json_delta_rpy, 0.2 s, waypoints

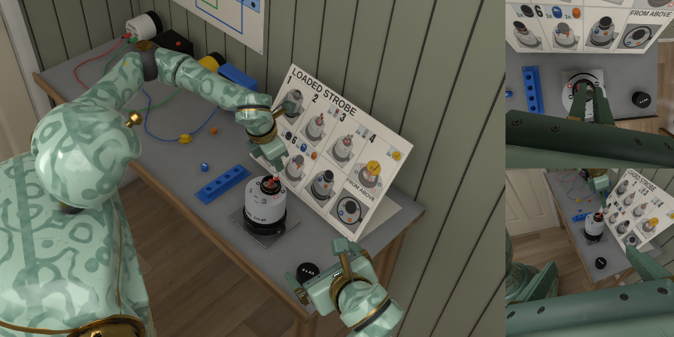R 459 -114 325, 4 85 -53, 96 12 26, 110. L 533 252 203, 32 4 -95, 12 -99 0, 12. Base. Camera 127 -622 1186, 25 64 -72, 94 -35 1

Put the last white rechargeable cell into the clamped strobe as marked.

{"right": {"position": {"x": -0.3, "y": -0.1, "z": 0.2}}, "left": {"position": {"x": 0.0, "y": 0.0, "z": -4.0}, "rotation": {"roll": -0.1, "pitch": -0.2, "yaw": 0.5}, "grip": 0.05}, "base": {"forward": -0.3, "left": 0.0, "turn_left": 0.1}}
